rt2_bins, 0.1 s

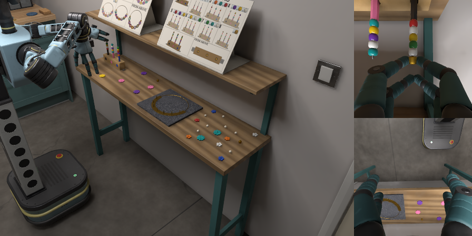R 251 -351 1071, 0 0 -100, 0 100 0, 112, tips 19 -66 131, 19 66 131, -19 66 131, -19 -66 131. L 650 165 975, 88 0 -47, 1 100 0, 8, tips 18 12 131, 19 -13 131, -19 -4 129, -19 8 129. Base. Camera -286 -1594 1706, 54 61 -58, 75 -66 1

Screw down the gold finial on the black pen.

0 128 128 128 128 128 128 0 128 128 128 128 128 128 128 128 128 128 128 128 128 127 128 128 128 99 255 128 128 128 128 128 128 128 128 128 128 128 128 128 128 128
